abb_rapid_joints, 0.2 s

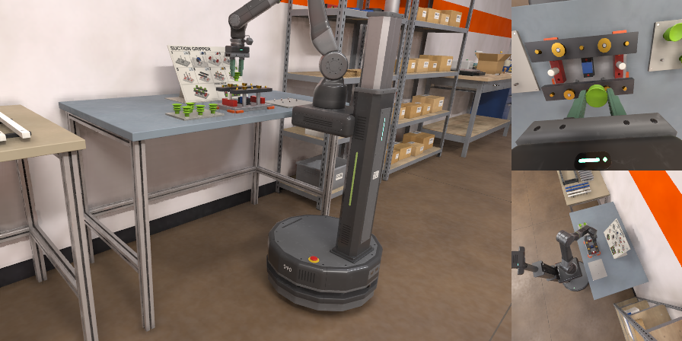R joints -39 28 96 1 56 40, 435 222 1008, 0 1 -100, 2 100 1, 37. Torso joints 490. Base. Camera -880 1415 1153, 66 -68 -33, -70 -71 5
MoveAbsJ [-38.9,27.9,95.9,0.6,55.7,39.6], vmax, fine, tool0;
g_MoveTo 37.2;
Set_torso [490.5];
Set_base [0.0,0.0,0.0];

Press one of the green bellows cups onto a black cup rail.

MoveAbsJ [-33.3,26.2,98.7,0.2,54.8,34.2], vmax, fine, tool0;
g_MoveTo 25.8;
Set_base [-0.1,0.0,0.0];
